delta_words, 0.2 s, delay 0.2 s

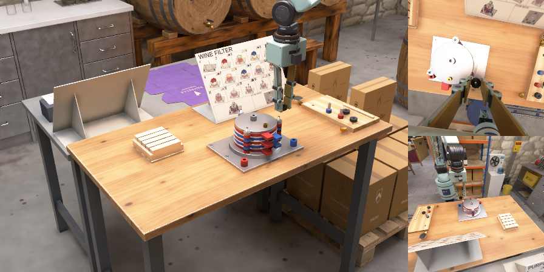R 273 742 1577, 1 100 1, 81 -1 58, 30. Camera 899, -1 48 88, 100 2 0

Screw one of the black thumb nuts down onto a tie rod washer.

R left 13 down 11 near 14 tipnear 1 ccw 10 close 11
